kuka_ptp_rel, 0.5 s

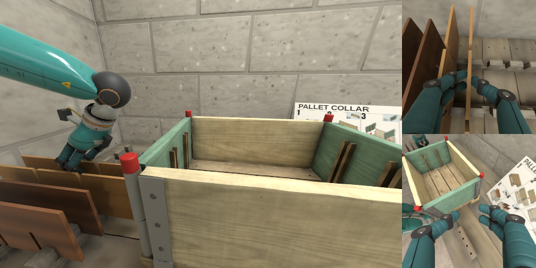R joints 45 120 -48 99 -23 58 -162, 407 -440 1099, 39 54 -74, 81 -58 0, 34, tips 0 -26 145, 12 25 147, -12 25 147. L joints 87 55 -94 93 -112 95 54, 494 341 878, 6 60 -80, 99 -10 -1, 5, tips 0 11 145, 12 -11 146, -12 -11 147. Torso joints 481. Base. Head 3 20. Camera 201 5 1077, 94 5 -34, 5 -100 0

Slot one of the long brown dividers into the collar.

R: PTP_REL {A1 0.00, A2 0.05, A3 -0.09, A4 -0.02, A5 0.11, A6 0.01, A7 -0.14}
R: GRIP(34.5)
L: PTP_REL {A1 1.11, A2 0.25, A3 0.60, A4 -0.13, A5 1.61, A6 1.75, A7 -0.65}
L: GRIP(0.0)
L: SET_thumb({thumb_x 0.0, thumb_y -26.3, thumb_z -16.9})
L: SET_index({index_x 0.0, index_y 20.6, index_z -11.0})
L: SET_middle({middle_x 0.0, middle_y 20.9, middle_z -11.8})
